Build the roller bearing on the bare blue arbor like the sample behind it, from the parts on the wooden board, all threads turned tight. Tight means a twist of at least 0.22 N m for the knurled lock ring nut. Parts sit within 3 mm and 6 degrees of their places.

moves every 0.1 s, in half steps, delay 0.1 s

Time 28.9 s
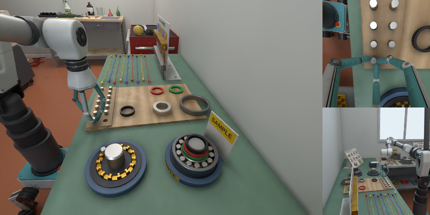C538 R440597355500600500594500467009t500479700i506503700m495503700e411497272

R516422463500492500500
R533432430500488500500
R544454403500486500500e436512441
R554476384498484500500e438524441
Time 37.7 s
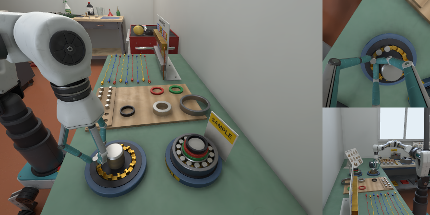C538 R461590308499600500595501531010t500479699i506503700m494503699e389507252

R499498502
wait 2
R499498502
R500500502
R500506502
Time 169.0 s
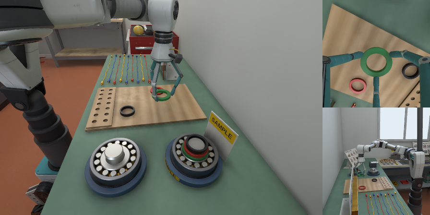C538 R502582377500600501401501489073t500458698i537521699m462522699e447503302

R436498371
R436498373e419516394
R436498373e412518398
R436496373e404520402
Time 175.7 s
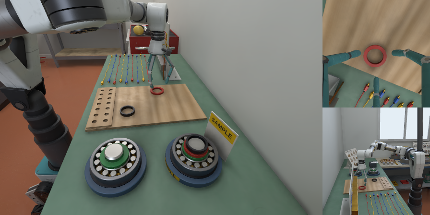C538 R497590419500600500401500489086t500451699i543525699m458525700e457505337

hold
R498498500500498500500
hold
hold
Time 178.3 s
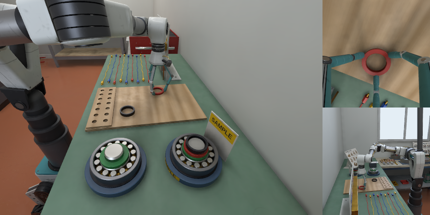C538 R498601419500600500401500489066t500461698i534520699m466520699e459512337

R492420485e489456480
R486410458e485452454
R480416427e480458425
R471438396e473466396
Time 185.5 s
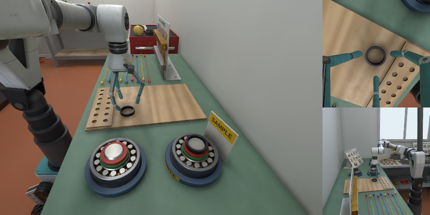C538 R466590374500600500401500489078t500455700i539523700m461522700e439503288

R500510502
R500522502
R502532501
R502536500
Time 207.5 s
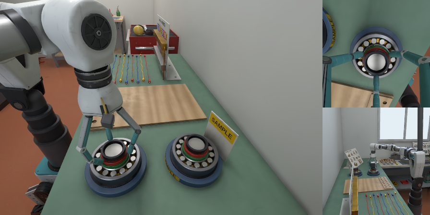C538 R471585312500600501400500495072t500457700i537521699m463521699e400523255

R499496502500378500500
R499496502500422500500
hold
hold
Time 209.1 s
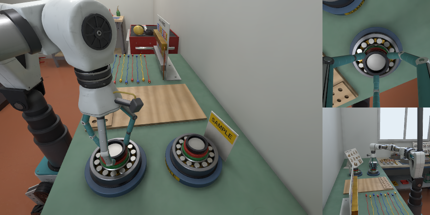C538 R471585312499600500424500435059t500465699i530518699m469518699e400523255

R496496501500590500500i481489495m520487495
R498496500500626500500e496496499
R498496500500642500500
R499496502498646500500
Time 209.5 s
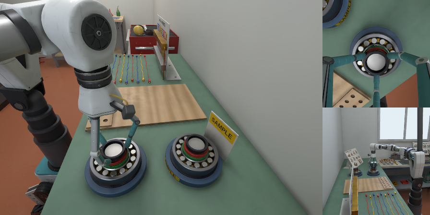C538 R471585312499600501405500468058t500465699i530517699m469519699e400523255

R499498502498646500500
R499496502498646500500
R499496502500646498500e496498499
R497496503500648498500
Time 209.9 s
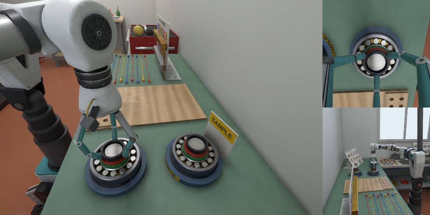C538 R471585312500600500412499547058t500465699i530518699m469519699e400523255

R499496502500648500500
R499498502500648500500i480488495m519485495
R499498502500646500500
R499496502500646500500e495498497
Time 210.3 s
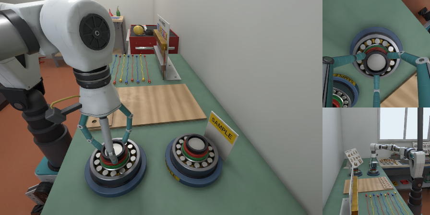C538 R471585312500600501475500597058t500465699i531518699m470519699e399523255

R498496500500646500500
R498496500500648500500
R498496500500648500500
R499498502500648500500e498498499
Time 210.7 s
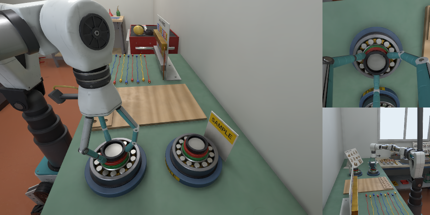C538 R471585312500600500553500585058t500465699i531518699m470519699e399523255

R498498500500646500500
R498496500500646500500
R498496500500646500500
R498498500500648500500e500494502
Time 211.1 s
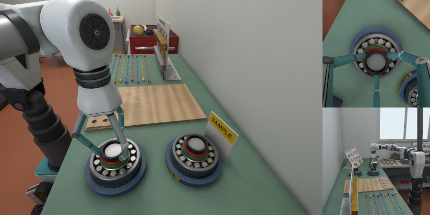C538 R471585312501600500598499519058t500465699i531517699m470519699e399522255

R498498500500648500500
R498496500500648500500
R498498500500646500500i479490495m518485495
R498498500500646500500
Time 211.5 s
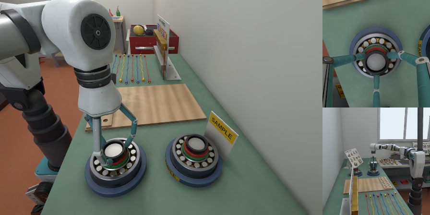C538 R471585312500600500580499440058t500465699i531517699m470518699e400522255

R498496500500646500500
R498496500500648500500
R498498500500640500500e495494497
R496498501500602500500i481489495
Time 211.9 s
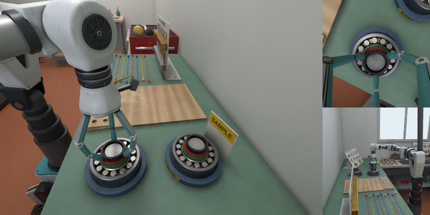C538 R471585312500600500511500401058t500464699i530517699m469517699e400522255

R496496501500558500500
hold
hold
hold
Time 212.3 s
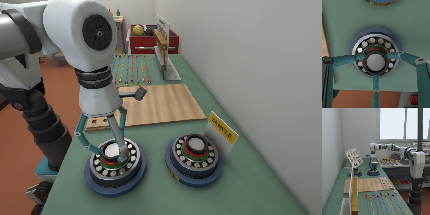C538 R471585312499600500467500406058t500464699i530517699m469517699e400521255

hold
Rt500508499i491495498m510493498
Rt500501500i500500501m500500501
Rt500499500i501501500m499500500
Rt500499500i501501500m499501500
R499498502t500498499i501501499m498501499
Rt500498500i502501500m498501500
Rt500495500i505503500m496503500
Rt500497500
Rt500498500
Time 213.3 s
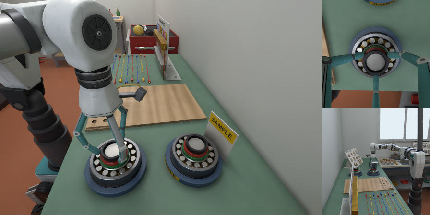C538 R471585312499600500466500406067t500459699i534519699m465519699e400521255

hold
R497498503500476500500
R497498503500432500500
R497496503500390500500
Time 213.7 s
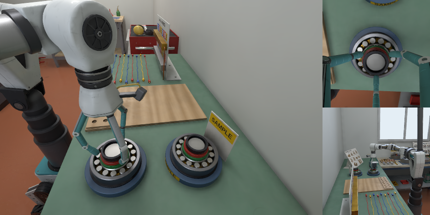C538 R471585312499600500472500404072t500457699i537521699m463521699e400521255

R499496502500366500500
R499496502500358500500
R499498502500356500500
R499498502500354500500e493500496
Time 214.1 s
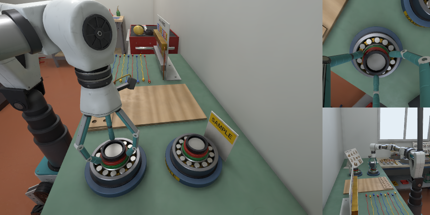C538 R470585312499600500542500409072t500457699i537521699m463521699e400522255

R499496502500354500500
R497496503500354500500
R497496503500356500500
R497498503500356500500
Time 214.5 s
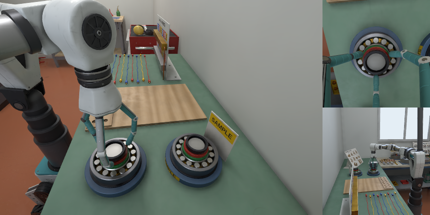C538 R471585312500600499595500469072t500457699i537521699m463521699e400522255

R499498502500354500500e493502496
R499498502500354500500
R499498502500354500500
R499496502500356500500
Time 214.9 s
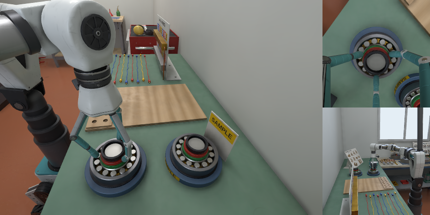C538 R471585312500600500588500548072t500457699i537521699m463521699e400522255

R498496500500356500500e496498499
R498498500500354500500
R499498502500354500500
R497498503500354500500
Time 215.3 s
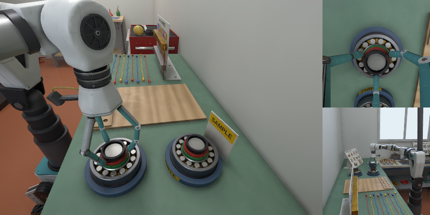C538 R471585312500600500526500597072t500457699i537521699m463521699e399522255

R499498502500354500500
R499496502500380498500
R497498503500422498500
R499496502
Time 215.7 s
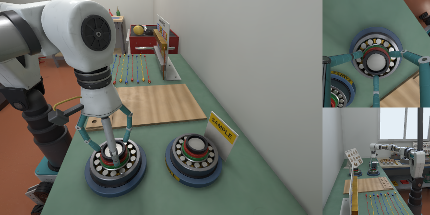C538 R471585312500600500452500588072t500457699i537521699m463521699e400523255

hold
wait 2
Rt500502500i498499500m502499500
Rt500505500i496498500m504498500
hold
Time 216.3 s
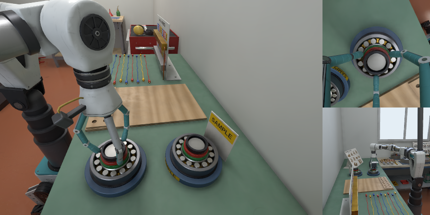C538 R471585312501600500444500583072t500458699i537521699m463521699e399523255

Rt500505500i496498500m504498500
Rt500504500i496498500m504497500
Rt500502500
Rt500508499i489494498m511494498
Rt500514497i481489495m519489495
R496498501500508500500t500516496i478488494m521488494
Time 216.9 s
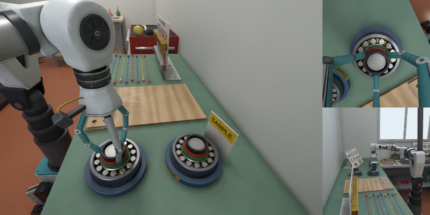C538 R471585312500600500444500583060t500464699i532518699m469518700e399523255

R496498501500544500500
R497496503500586500500e495496497
R497496503500620500500i480488495
R499496502500636500500
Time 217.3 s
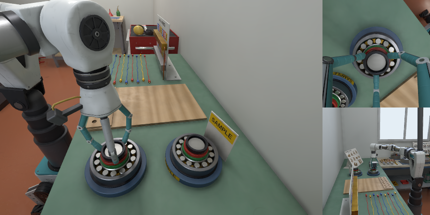C538 R471586312501600500469500595058t500465698i531518699m469518699e399523255

R499496502500640500500
R499496502500642500500e495496497
R499496502500642500500
R499496502500642500500
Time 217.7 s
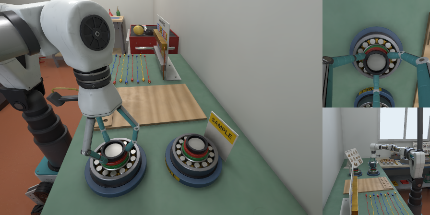C538 R471586312501600500545500590058t500465698i531518699m470518699e399523255

R499496502500642500500
R499496502500642500500
R499496502500642500500
R499496502500642500500e495496497
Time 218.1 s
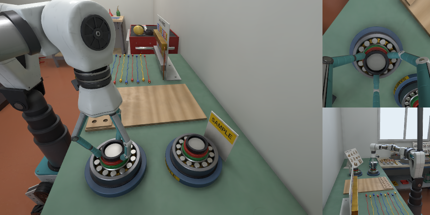C538 R471586312500600500595500531058t500465698i531517699m470518699e400522255

R497496503500642500500i478490495m517486495
R497496503500642500500
R499496502500642500500
R499496502500634500500
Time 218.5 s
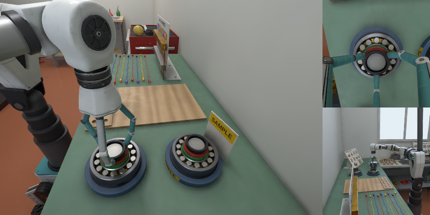C538 R470586312500600500589500454058t500465698i532517699m470518699e400522255

R499496502500598500500
R499496504500556500500i476493494m516485495
Rt500515497i474496494m514482495
R499496502i474499495m513479495
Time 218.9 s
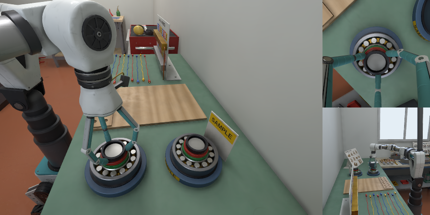C538 R470586312499600500555500417058t500465698i533512699m472522699e400522255

Ri474500495m513477494
hold
Ri474502495m513475494
hold
R496496499i473503495m512474494
hold
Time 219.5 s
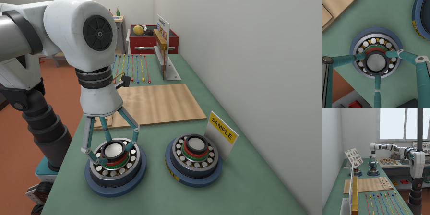C538 R471586312499600500555500416058t500465698i532513699m471521699e400522255

hold
hold
R498494499t500508499i488499498m508490498
R498490500t500501500i500499500m500501500
R498488500t500499500i501500500m499501500
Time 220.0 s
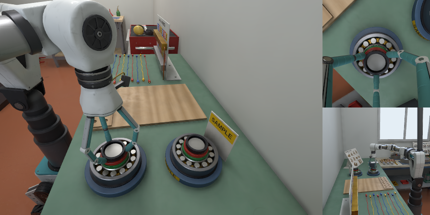C538 R471585312499600500555500416059t500464699i533515699m470518699e400522255

R498482500t500499500i501501500m498501500
R498470500t500499500i501502500m498501500
R497452503t500498500i501502500m497501500e498484499
R499432515t500491500i506506500m492504500e509478504
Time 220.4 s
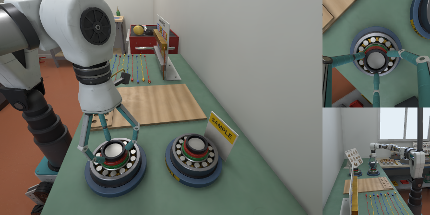C538 R470583312499600500553500415063t500462699i535516699m468520699e400522255

R501416531t500486500i511509500m488506500e526470514
R507414562t500483500i514511500m485508500e549466525
R511420590t500485500i513510500m486508500
R514434608
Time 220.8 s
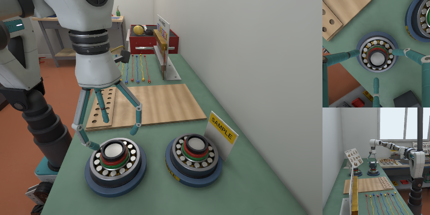C538 R471570317500600500553500415095t500446699i547526699m454527699e404517257

R514448608
R512460592
R509470572
R505480544
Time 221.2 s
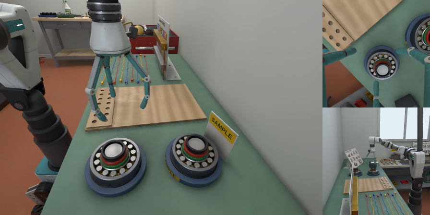C538 R474562334499600499553500415109t500439699i553531699m447531699e416512265

hold
R498494509
hold
hold
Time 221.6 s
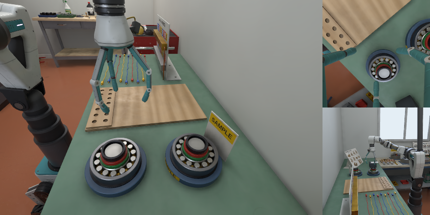C538 R474560337499600500553500415109t500439699i553531699m447531699e420510268

hold
hold
hold
hold
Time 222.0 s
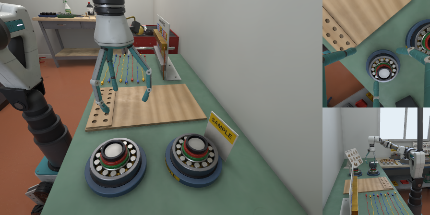C538 R474560338499600500553500415109t500439699i553531699m447531699e420510268

R499498502
hold
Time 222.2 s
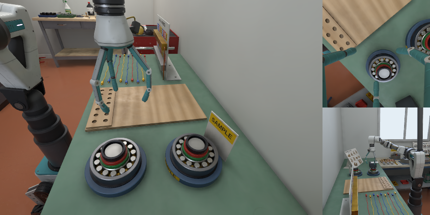C538 R474560338499600500553500415109t500439699i553531699m447531699e420510268

hold
hold
hold
hold
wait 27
done
